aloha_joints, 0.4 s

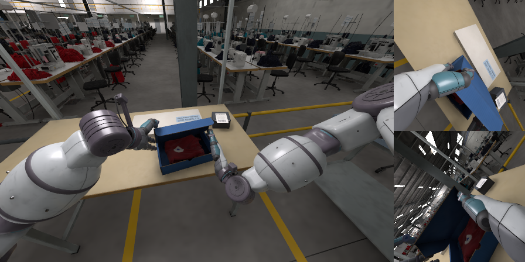R joints -58 131 40 134 141 77 34, 626 -86 146, 57 82 -5, 82 -57 -5, 36, tips 73 128 92, 38 178 119, 6 190 126. L joints 71 39 -41 134 48 -88 154, 633 9 220, 32 -87 -38, -46 -49 74, 70, tips 82 -93 104, 38 -177 120, 7 -189 126. Torso joints 430. Base. Camera 222 -17 574, 76 -15 -63, -20 -98 0
[1.235, 0.683, -0.719, 2.344, 0.838, -1.541, 2.679, 0.58, 0.082, -0.093, 0.104, 0.038, -0.177, 0.120, 0.007, -0.189, 0.126, -1.014, 2.285, 0.693, 2.345, 2.462, 1.339, 0.599, 0.30, 0.073, 0.128, 0.092, 0.038, 0.178, 0.119, 0.006, 0.190, 0.126, 0.430, 0.000, 0.000, 0.000]

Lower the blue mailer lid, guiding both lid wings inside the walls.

[1.281, 0.651, -0.749, 2.320, 0.848, -1.615, 2.690, 0.53, 0.076, -0.099, 0.101, 0.037, -0.175, 0.123, 0.007, -0.189, 0.126, -1.011, 2.284, 0.692, 2.344, 2.460, 1.333, 0.600, 0.29, 0.073, 0.128, 0.092, 0.037, 0.175, 0.121, 0.006, 0.190, 0.126, 0.430, 0.000, 0.000, 0.000]
